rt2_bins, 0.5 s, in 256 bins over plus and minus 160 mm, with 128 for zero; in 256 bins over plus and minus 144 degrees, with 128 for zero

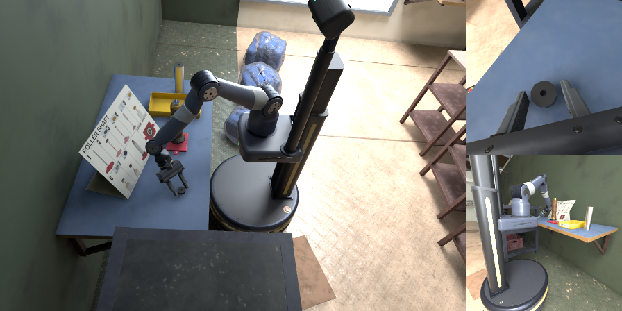R 448 335 737, -49 52 -70, 73 68 -1, 49. Base. Camera 402 1119 1938, -13 -63 -77, -99 7 11

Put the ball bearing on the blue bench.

0 129 129 150 127 127 124 138 128 128 128
